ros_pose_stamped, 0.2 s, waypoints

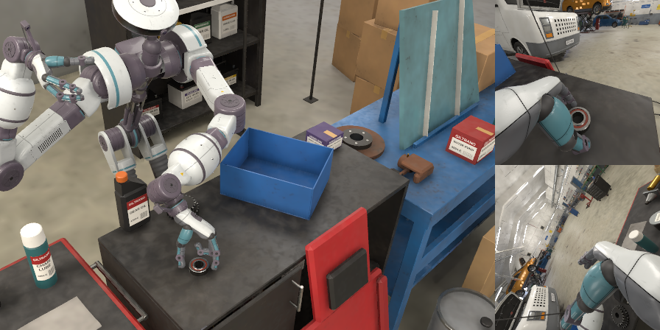R 410 -428 505, 70 71 -4, 68 -69 -25, 119, tips 21 -14 152, 30 130 154, 6 130 155. L 848 -361 21, 32 -33 -89, -71 -71 1, 52, tips 22 -8 153, 22 -108 155, 8 -54 93. Camera 1730 -1017 1217, -58 56 -60, 68 74 3
right_pose: {position: {x: 0.4097, y: -0.4279, z: 0.5046}, orientation: {x: -0.696, y: -0.193, z: -0.599, w: 0.346}}
right_gripper: {position: 0.1190}
right_thumb: {thumb_x: 0.0213, thumb_y: -0.0136, thumb_z: 0.1519}
right_index: {index_x: 0.0299, index_y: 0.1296, index_z: 0.1536}
right_middle: {middle_x: 0.0058, middle_y: 0.1302, middle_z: 0.1545}
left_pose: {position: {x: 0.8476, y: -0.3607, z: 0.0209}, orientation: {x: 0.898, y: -0.371, z: 0.218, w: 0.095}}
left_gripper: {position: 0.0521}
left_thumb: {thumb_x: 0.0218, thumb_y: -0.0084, thumb_z: 0.1534}
left_index: {index_x: 0.0216, index_y: -0.1075, index_z: 0.1547}
left_middle: {middle_x: 0.0084, middle_y: -0.0544, middle_z: 0.0933}

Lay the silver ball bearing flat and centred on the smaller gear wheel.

right_pose: {position: {x: 0.4100, y: -0.4278, z: 0.5046}, orientation: {x: -0.696, y: -0.192, z: -0.599, w: 0.346}}
right_thumb: {thumb_x: 0.0212, thumb_y: -0.0135, thumb_z: 0.1519}
left_pose: {position: {x: 0.8475, y: -0.3605, z: 0.0215}, orientation: {x: 0.897, y: -0.372, z: 0.221, w: 0.092}}
left_gripper: {position: 0.0416}
left_thumb: {thumb_x: 0.0218, thumb_y: -0.0170, thumb_z: 0.1533}
left_index: {index_x: 0.0216, index_y: -0.0988, index_z: 0.1547}
left_middle: {middle_x: 0.0085, middle_y: -0.0542, middle_z: 0.0931}
